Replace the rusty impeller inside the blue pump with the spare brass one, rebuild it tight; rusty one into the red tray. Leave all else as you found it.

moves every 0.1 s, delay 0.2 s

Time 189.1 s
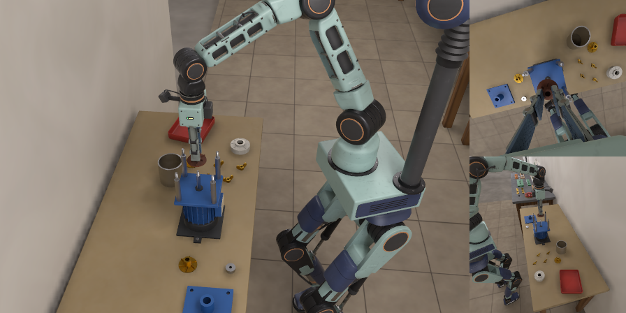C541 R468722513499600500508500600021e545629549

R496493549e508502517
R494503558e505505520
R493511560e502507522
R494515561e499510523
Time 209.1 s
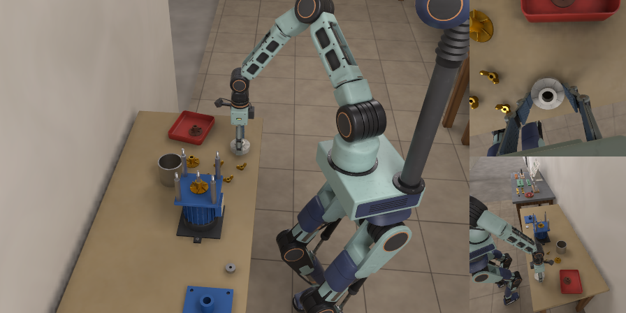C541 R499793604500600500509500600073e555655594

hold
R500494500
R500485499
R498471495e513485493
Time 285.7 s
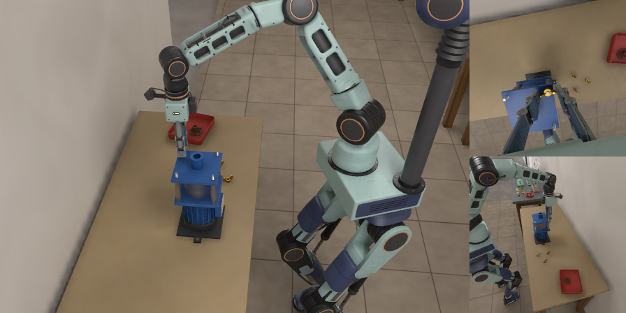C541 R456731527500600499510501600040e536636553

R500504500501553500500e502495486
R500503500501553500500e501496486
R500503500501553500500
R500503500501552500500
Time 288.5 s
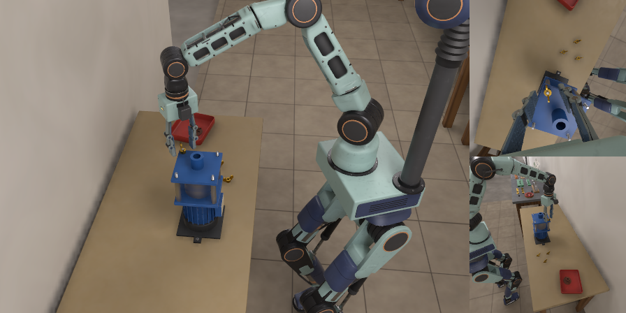C541 R456731527500600500573500568053e537633548

R500500500500445500500
R500500499500445500500e497509516
R500501500500446499500
R500501501500446499500
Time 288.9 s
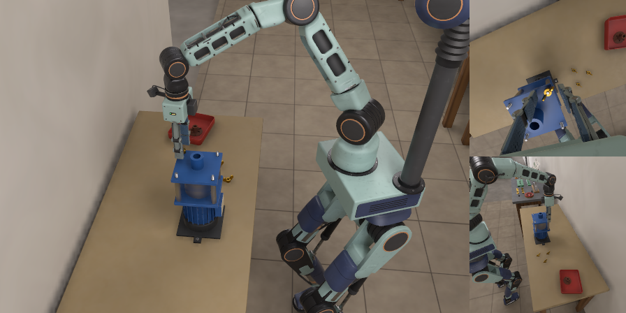C541 R456731527500600500510500599053e537635552

R500500499500446499500e496511517
R500500499499445499500
R500500500499445499500
R500500500500446500500e495513517
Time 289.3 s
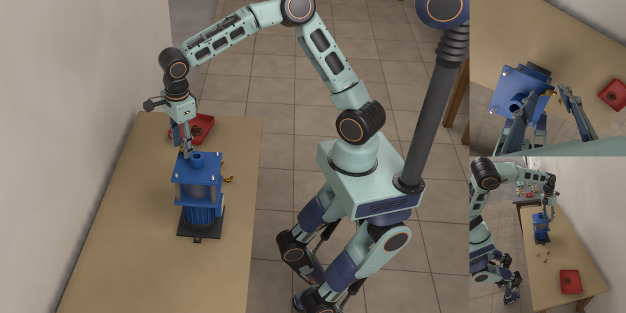C541 R456731527500600500427500568053e535641562

R500501500500446500500
R500501500500446499500
R500500500500445499500
R500500499499446500500e494517515
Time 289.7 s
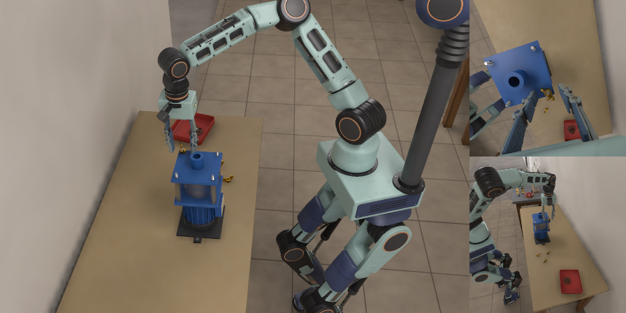C541 R456731527500600500400500503053e533645567

R500501500499446500500
R500501500500446499500
R500500499500446499500e493517511
R500500499500446500500
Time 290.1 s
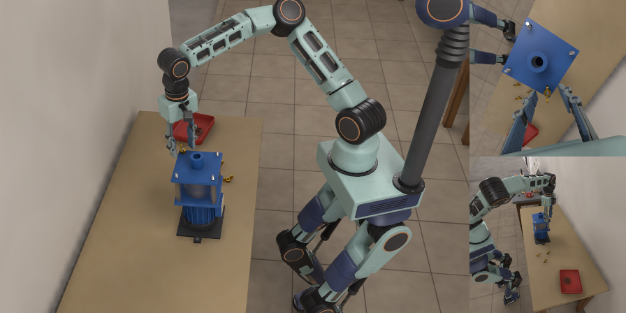C541 R456731527500600500430500428053e531652574

R500500500500447500500e494518511
R500500500500454499500
R500501500500464499500
R500500499500479500500
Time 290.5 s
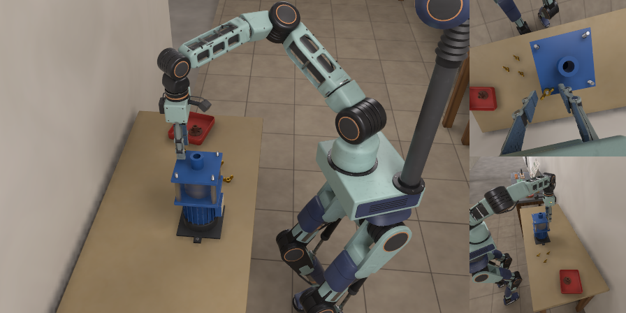C541 R456731527500600500513500401053e527661579

hold
hold
R500500501500501500476
hold
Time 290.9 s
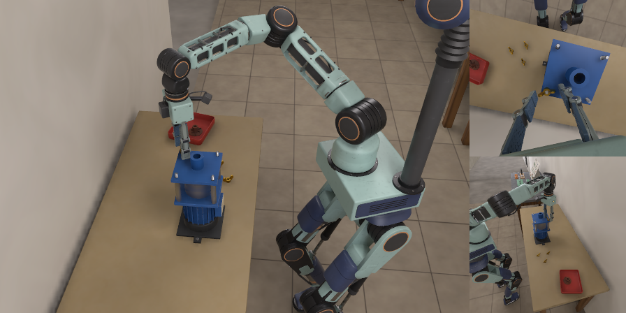C541 R456731527500600500538500408053e527662579

R500500500
hold
hold
hold
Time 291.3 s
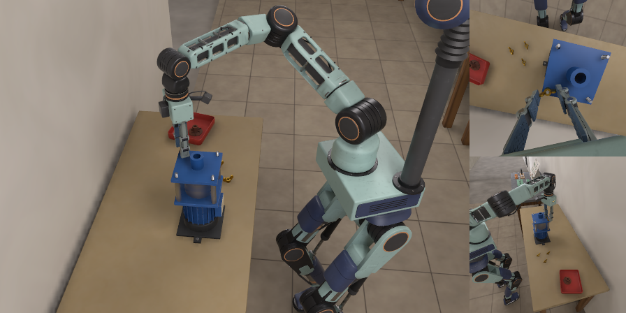C541 R456731527500600500537501407040e527662579

hold
hold
R500501499499517500500
R500501499500535500500e503492496
R500501499500546500500
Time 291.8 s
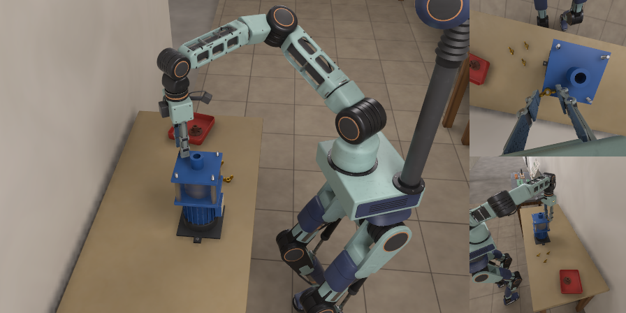C541 R456731527500600500537501407040e527662579

R501501499500552500500
R501501499500554501500e506483490
R501501499500554501500
R501501498500554500500
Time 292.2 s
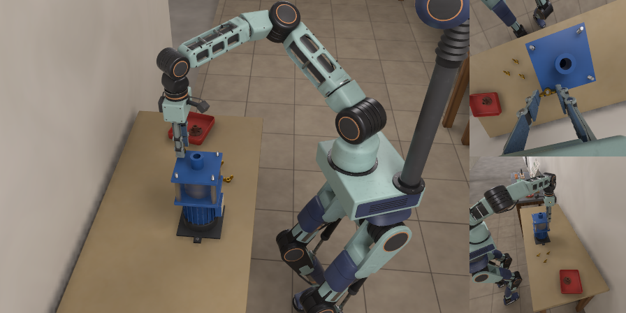C541 R456731528500600500465500407040e530655576

R501501498500554500500e505485488
R500501498500555501500
R500501498500554501500
R500501498500554501500e505486486
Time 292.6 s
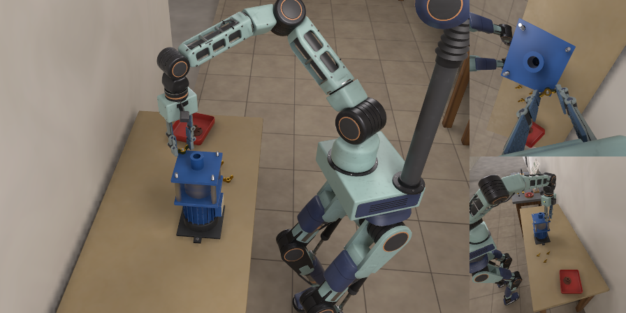C541 R456731528500600500412500453040e532649571

R500501498500555501500
R500501499500554501500
R500500499501554501500e505488484
R500500499501554501500
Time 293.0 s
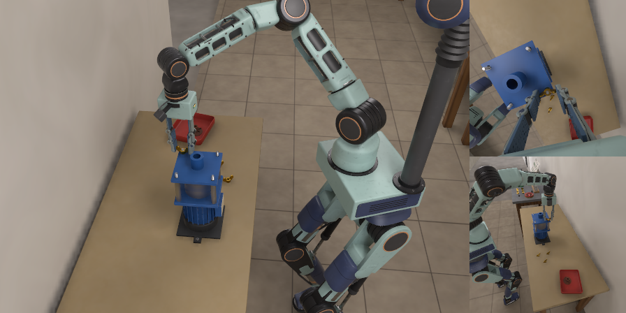C541 R456731527501600500409501542040e534641563

R499500499501555501500
R499500499501554501500
R499500499501555501500e504490483
R499500499502554501500
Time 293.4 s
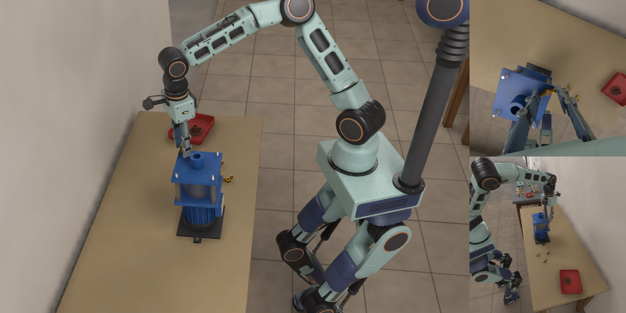C541 R456731527501600499459501591040e535638558

R499500500502554501500
R499500500502554501500e502493485
R499500500502555500500
R499500500501555500500
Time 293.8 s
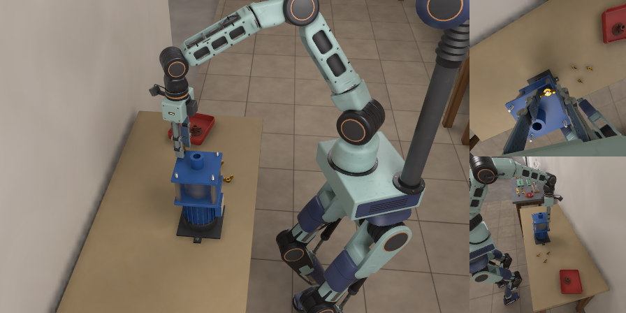C541 R456731527500600499539501592040e537634551

R499499501501555500500
R499499501501553500500e501497488
R500499501501553500500
R500499501501554500500
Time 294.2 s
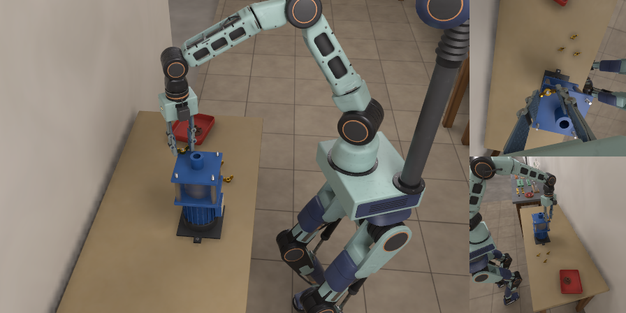C541 R456732527500600499594500533040e538632544

R500499501501554500500
R500499501501555500500e500498491
R500499501501553500500
R500499501500547500500
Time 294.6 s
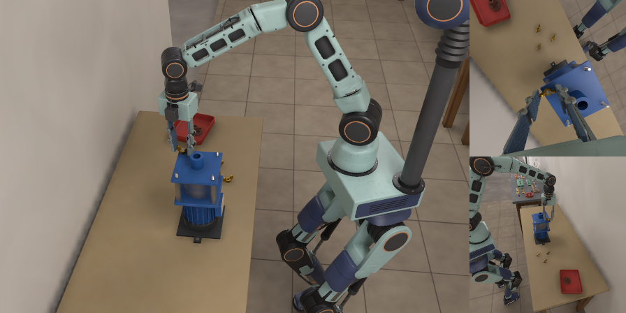C541 R456732527500600500589500454040e538630539

R500499501500537500513
R501499501501520500500
R500499500501507500500
R500500499500501500500
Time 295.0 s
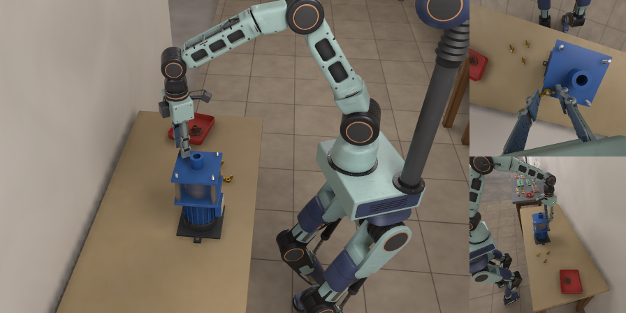C541 R456732527500600500536500407045e538630535

R500501499500497500500
R501501500500484500500
R500500500500468500500
R500500500500457500500e499502511
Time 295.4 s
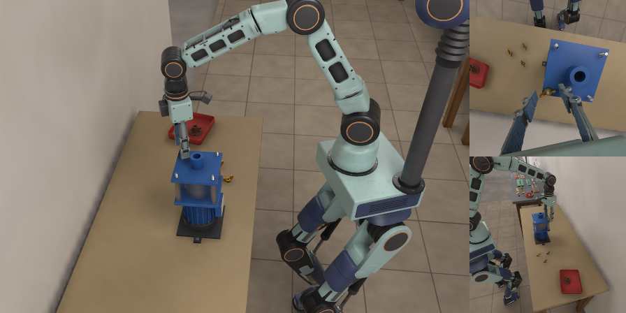C541 R456731527500600500535500406053e538630535

R500500500500451499500
R500501500499449499500
R500500500499449500500
R500500500500448500500
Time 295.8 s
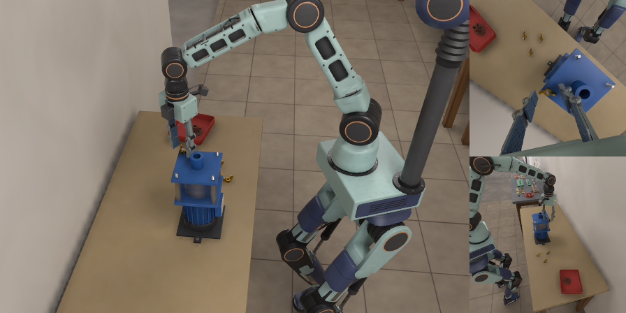C541 R456731527500600500586500450053e538631540

R501500500500449500500e499504513
R500501500500450499500
R500500501500448499500
R500500499500448500500
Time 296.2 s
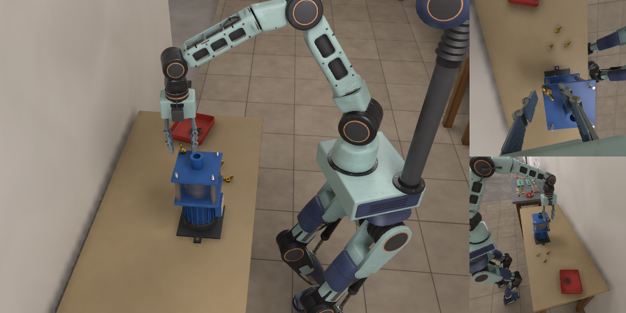C541 R456731527500600500599500515053e538631543

R500501500499449500500e498505515
R500500500499449499500
R500500501500449499500e497507516
R500500500500448500500
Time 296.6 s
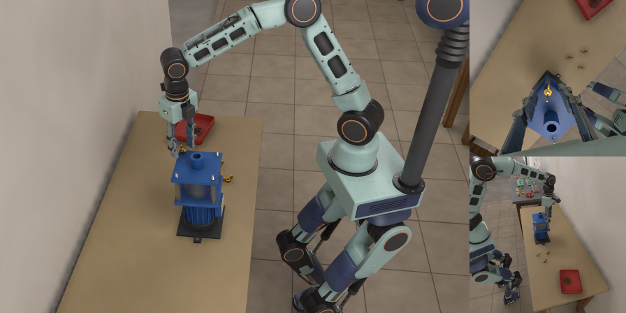C541 R456732527500600500559500581053e537633549

R500501500500448500500
R500501500500449499500e496509515
R500500499500449499500
R500500500500449500500
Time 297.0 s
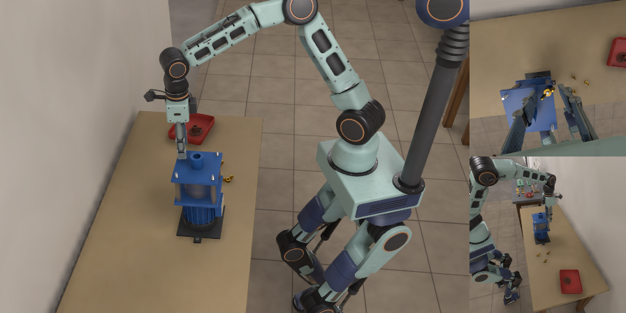C541 R456731527500600500485500599053e536636555

R500500500500449500500e496512517
R500500500499449499500
R500501501499449499500
R500501499500448500500
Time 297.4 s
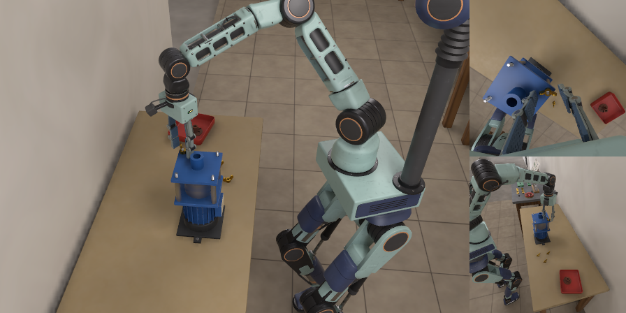C541 R456731527499600500420499560053e535641562

R500500499500449500500e494514514
R500500500500449499500
R500501501500448499500
R500500499500449500500e494516514
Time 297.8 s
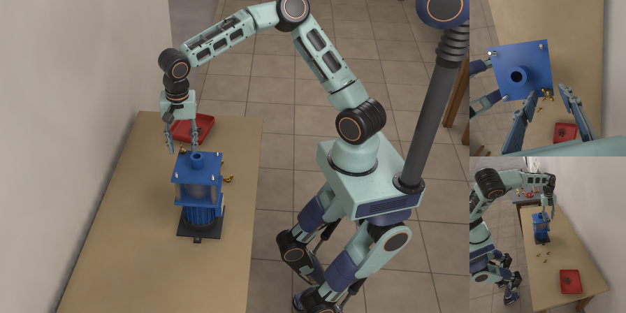C541 R456731527500600500403500478053e532648570

R500500499500448500500
R500501500500449499500
R500500499500449499500e494517510
R500500500499449499500
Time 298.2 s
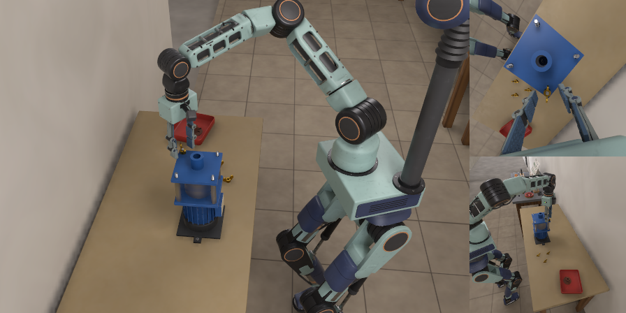C541 R456731527500600500447500415053e530655575

R500500501499451499500
R499500500500457500500
R500500499500465500500e496512506
R500501499500480500500
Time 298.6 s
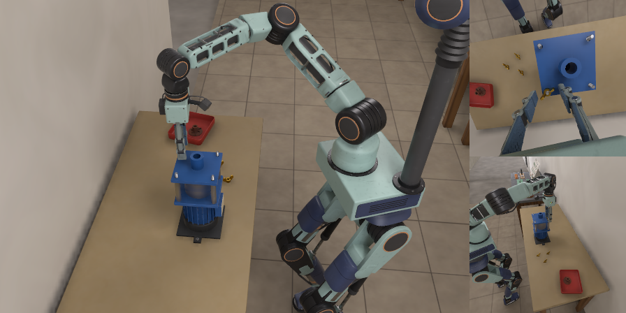C541 R456731527500600500510500401053e528660578

hold
R500500500
R500499500500501500476
hold
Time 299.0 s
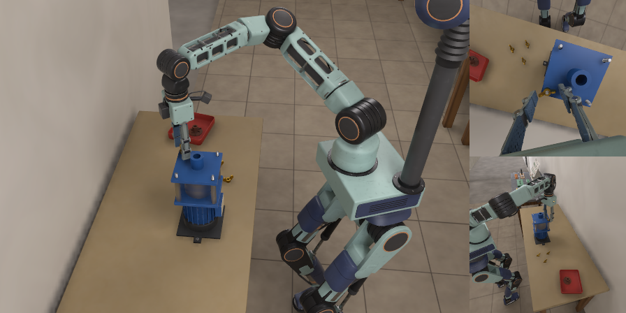C541 R456732527500600500542500409053e527663580

R500500500500500500500
hold
hold
hold
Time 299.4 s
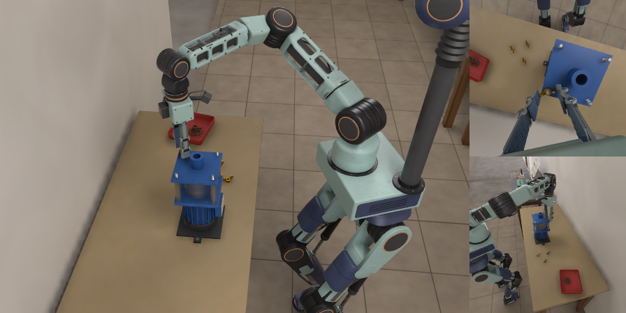C541 R456731527500600500542500409040e527663580

hold
hold
R501501499500516500500
R501501499500533500500
R501501499500543500500e504488494
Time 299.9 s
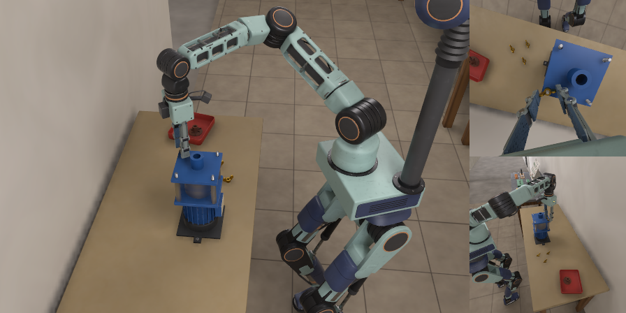C541 R456731527500600500539500408040e527662579

R501501499500549500500
R501501499500552501500
R501501498500552501500e506484490
R501501498500552500500
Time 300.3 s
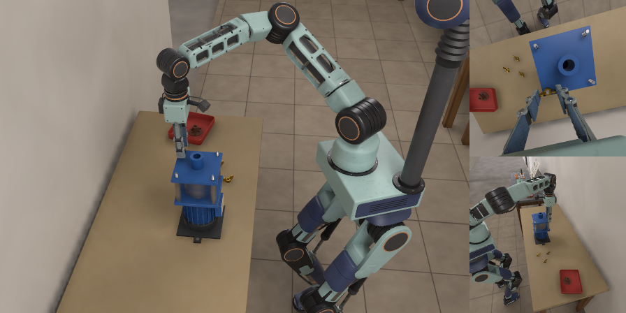C541 R456731528500600500483500401040e529658577

R501501498500552500500e504486488
R501501498500553500500
R501501498500552500500
R500501498500553500500e505485486
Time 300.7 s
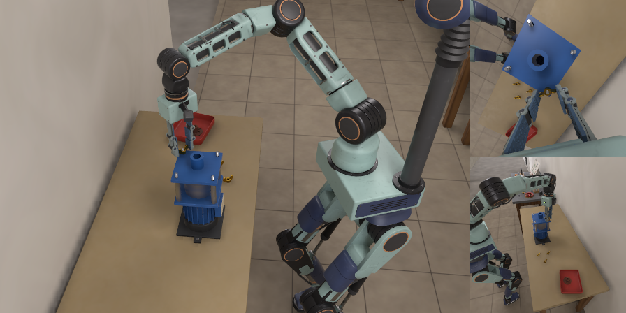C541 R456731528500600500419500442040e531651573

R500501498500552501500
R500501498500553501500e504487485
R500501498501552501500
R500500498501552501500
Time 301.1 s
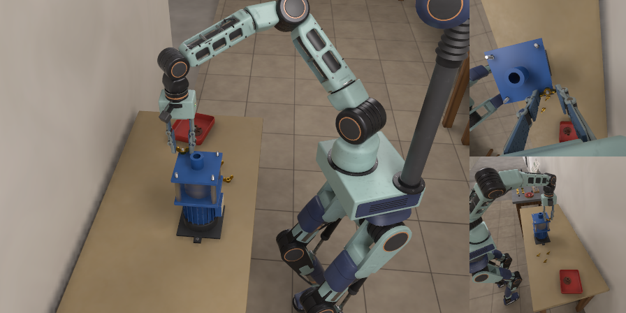C541 R456732528500600500403500525040e534643565

R499500498501553501500e504488484
R499500499501552501500
R499500499501552501500
R499500499501552501500e504491484
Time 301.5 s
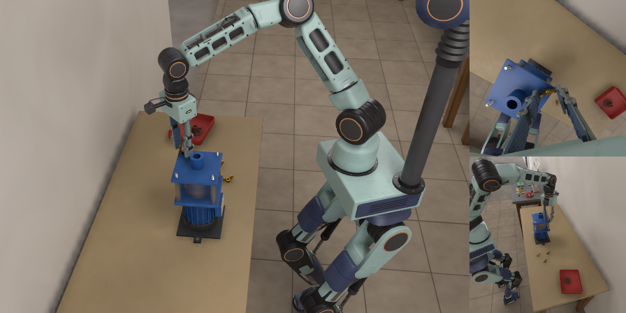C541 R456732527501600499449501586040e535638558

R499500499502552501500
R499500500502553501500
R499500500502552501500e502493484
R499500500502552500500
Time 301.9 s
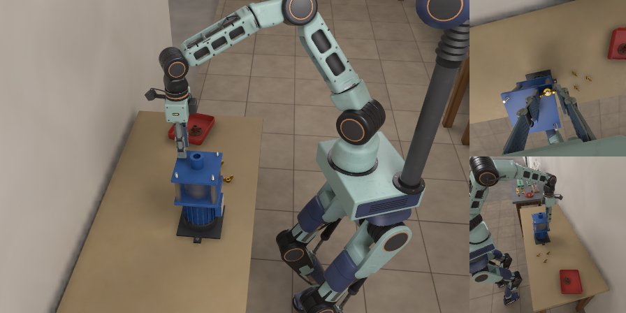C541 R456732527501600499523501597040e537635551

R499500500502551500500
R499500501502552500500
R499499501501552500500e500497488
R499499501501552500500
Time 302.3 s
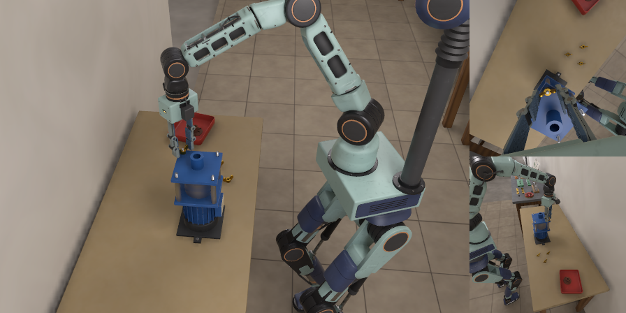C541 R456732527500600499585501552040e538632545

R499499501501551500500
R500499501501551500500
R500499501500551500500e500498491
R500499501500551500500
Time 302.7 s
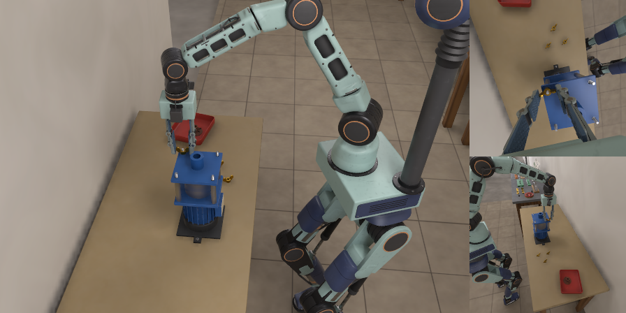C541 R456732527500600500599500486040e538631541

R500499501501550500500
R501499501501544500500
R501499501500533500513
R501499501500519500500
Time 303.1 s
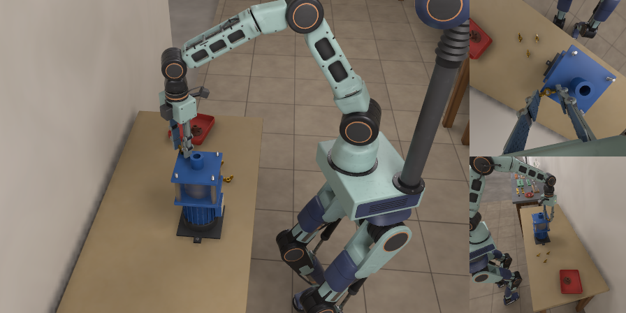C541 R456732527500600500561500421040e538630537

hold
hold
R500501500501497500500
R500500500501483500500e499501506
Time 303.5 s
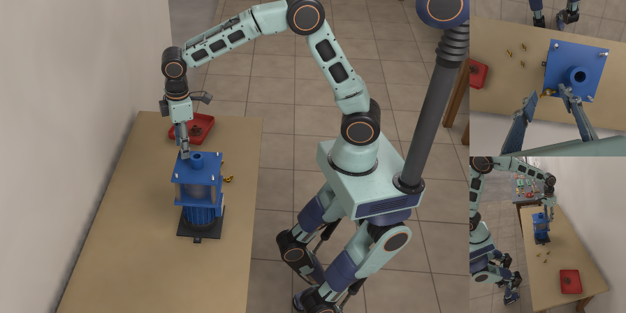C541 R456732527500600499533499406053e538630535

R500500499500467500500
R500500500499455500500
R500501500500449499500
R500500500500447499500
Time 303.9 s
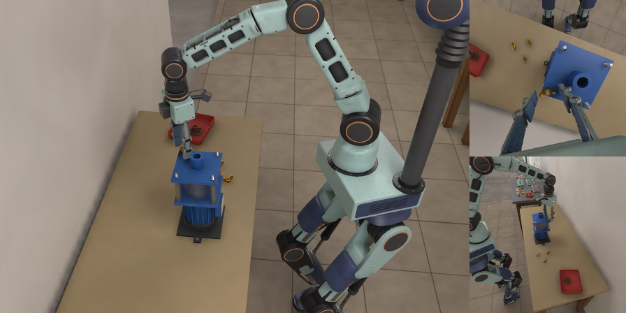C541 R456732527500600500556500417053e538630537

R500500500499447500500e499503514
R500500500499446500500
R500501500500446500500
R500500499500447500500e499504513
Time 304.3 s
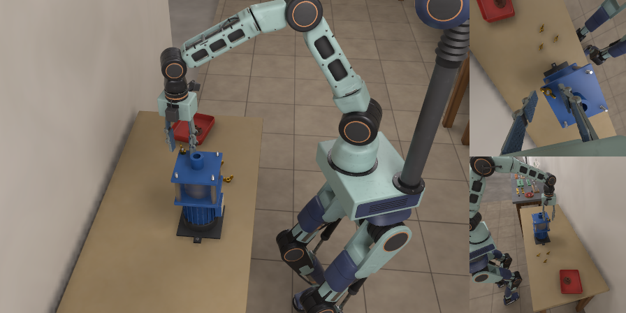C541 R456732527500600500598500480053e538631541

R501500500500447499500
R500500501500447499500
R499501500500447500500e498506515
R500500500500447500500
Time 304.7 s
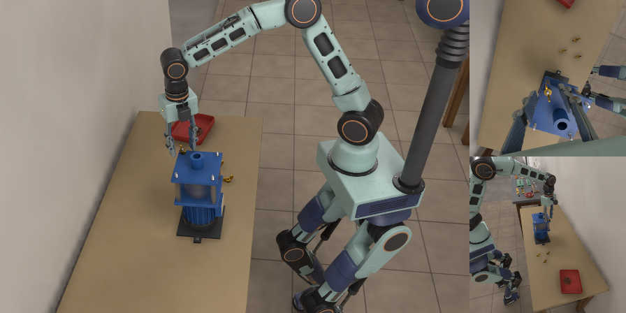C541 R456732527500600500582500557053e537633547

R501500500499447499500
R500500499499447499500
R500501500500447499500e496509517
R500501500500455500500
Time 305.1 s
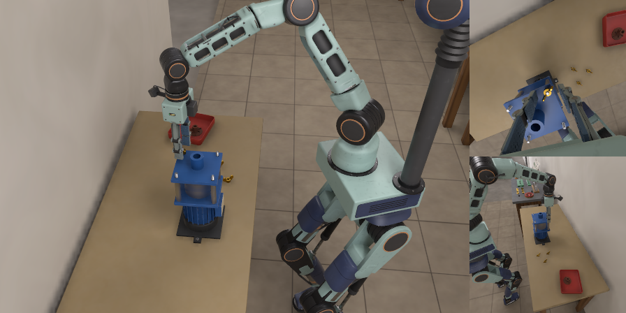C541 R456732527500600500505500600053e536636554

R500501500500464500500
R500500499500479500500
hold
hold
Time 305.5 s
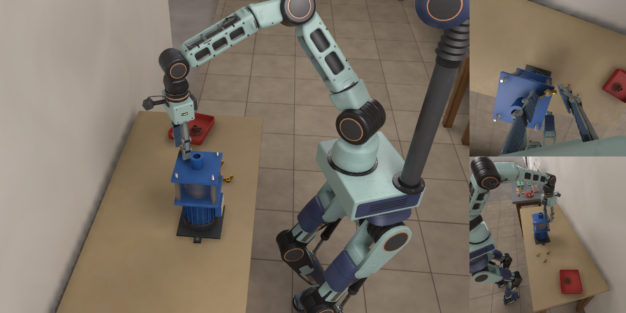C541 R456732527500600500450500587053e535638558

R500500500500500500476
hold
hold
hold
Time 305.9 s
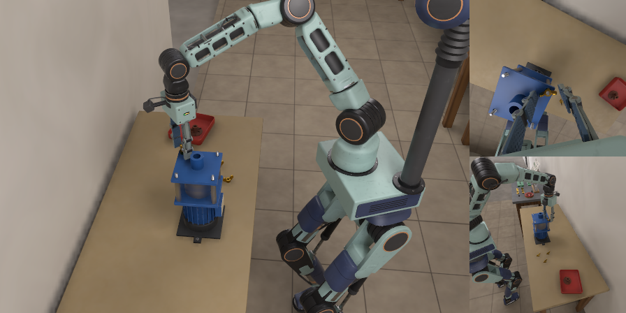C541 R456732527500600500444500583052e535639559

hold
hold
hold
hold
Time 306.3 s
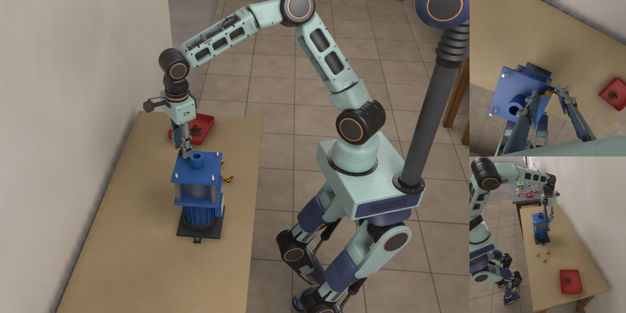C541 R456732527500600500444500583040e535639559

R501500500500516500500
R501500500500532500500
R501500500500542500500e502495490
R501500500500548500500
R501500500500550500500
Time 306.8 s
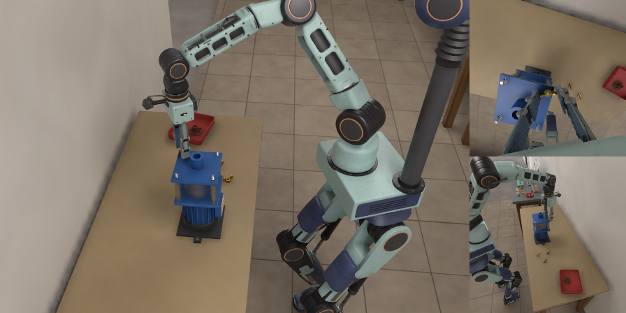C541 R456732527500600500465500594040e536637557

R501500500500551500500
R501500500500550500500e502494488
R501500500500551500500
R501500500501550500500
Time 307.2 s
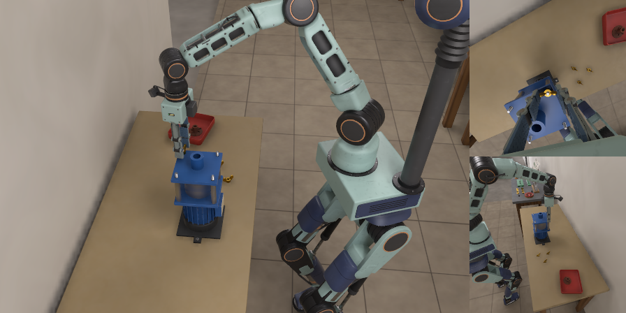C541 R456732527500600500536500593040e537634551

R501499499501550500500
R500499499501550500500e502496489
R500499499501549500500
R500499499500545500500
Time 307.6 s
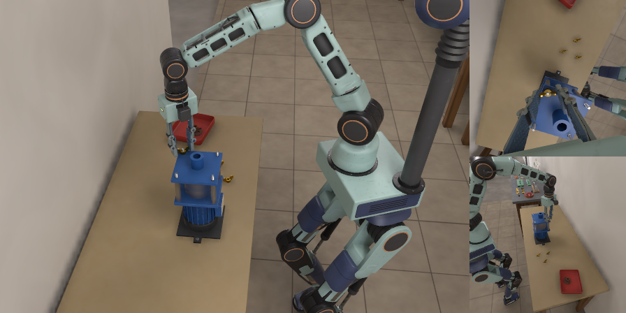C541 R456732527500600500591500542040e537632545

R500499499500540501500
R500499499500535501500
R500499499500530501500
R500499500501527500500
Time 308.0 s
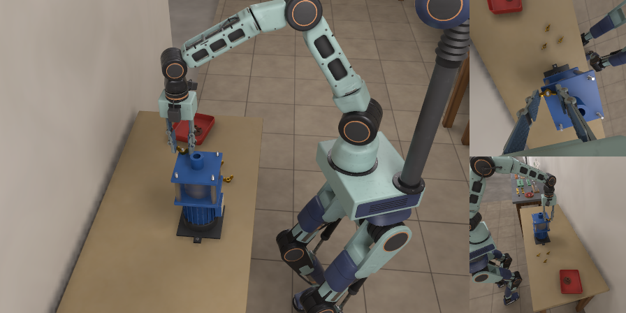C541 R456732527500600500596500471040e538631540

R500499501500523500500e500500498
R500499501500514500500
hold
hold
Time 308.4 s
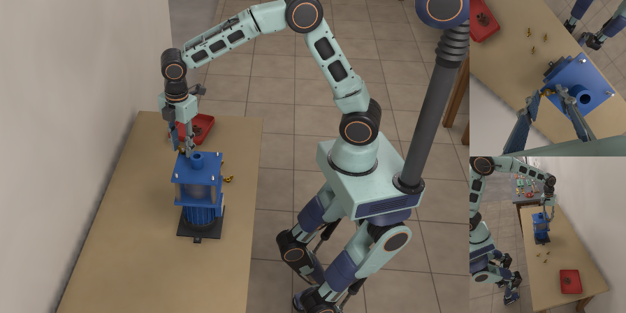C541 R456732527500600500580500440040e538631538

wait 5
R500499500500501500513
hold
hold
hold
hold
